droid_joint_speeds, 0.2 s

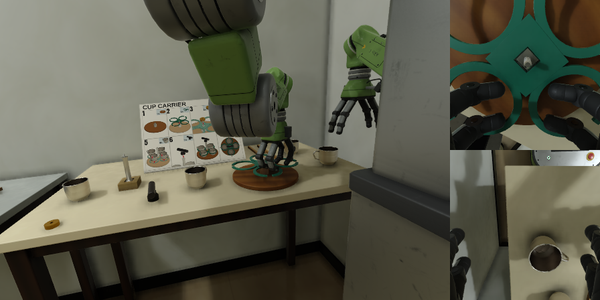R joints 16 -40 69 87 111 159 5, 365 -278 942, 0 0 -100, 0 100 0, 126, tips 18 -74 147, 18 74 147, -18 74 147, -18 -74 147. L joints -34 -22 48 77 133 130 -71, 368 1 843, 0 0 -100, 52 -86 0, 41, tips 18 29 130, 18 -27 131, -18 -28 131, -18 28 130. Torso joints 762. Base. Camera -211 277 1080, 95 -19 -26, -22 -97 -8

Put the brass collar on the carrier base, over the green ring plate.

[0.00, 0.00, 0.00, 0.00, 0.00, 0.00, 0.00, 0.00, 0.000, 0.000, 0.000, 0.000, 0.000, 0.000, 0.000, 0.000, 0.000, 0.000, 0.000, 0.000, 0.00, 0.00, 0.00, 0.00, 0.00, 0.00, 0.00, 0.65, 0.000, 0.000, 0.000, 0.000, -0.005, 0.000, 0.000, -0.005, -0.001, 0.000, 0.004, 0.005, 0.000, 0.000, 0.000, 0.00]
